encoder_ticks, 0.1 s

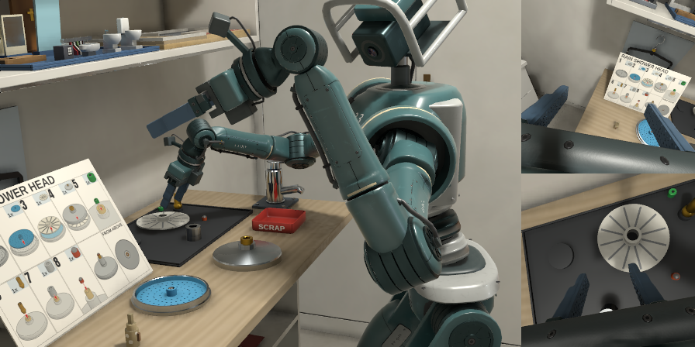R joints 53 44 -44 94 -139 91 53, 584 -313 100, 46 -16 -88, -35 -94 -1, 58. L joints 24 76 37 115 -92 89 13, 402 436 445, 88 -17 -44, -17 -98 3, 110. Torso joints 370. Base. Camera 201 1369 606, 8 -96 -25, -100 -7 -4
2652,2544,1543,3121,464,3082,2647,58,2320,2907,2471,3353,999,3061,2191,110,370,0,0,2048

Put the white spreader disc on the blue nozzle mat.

2656,2556,1554,3043,448,3060,2660,58,2320,2908,2470,3353,999,3061,2191,110,370,0,0,2048
